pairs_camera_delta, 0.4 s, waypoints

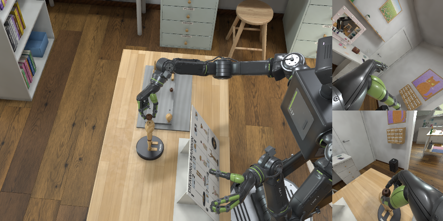R -73 22 1699, 14 97 18, -96 17 -20, 13, tips 16 27 125, 16 66 125, 7 45 63, -10 42 56, -22 41 51. L 146 237 1229, -100 -5 -2, 2 -73 68, 96, tips 15 12 123, 21 -106 124, 4 -106 125, -13 -107 122, -28 -104 102. Base. Camera 1599, 3 -61 -79

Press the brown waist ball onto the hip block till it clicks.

R: position x=+3 y=+11 z=-4 rotation rx=+0.0 ry=-0.3 rz=+0.3 grip=-13 thumb thumb_x=+1 thumb_y=+8 thumb_z=-2 index index_x=+1 index_y=-8 index_z=-2 middle middle_x=+0 middle_y=+0 middle_z=+0 ring ring_x=+0 ring_y=+0 ring_z=+0 little little_x=+1 little_y=-1 little_z=+0 | L: position x=+0 y=+0 z=+0 rotation rx=+0.0 ry=+0.0 rz=+0.0 | base forward=+0 left=+0 turn_left=+0.0
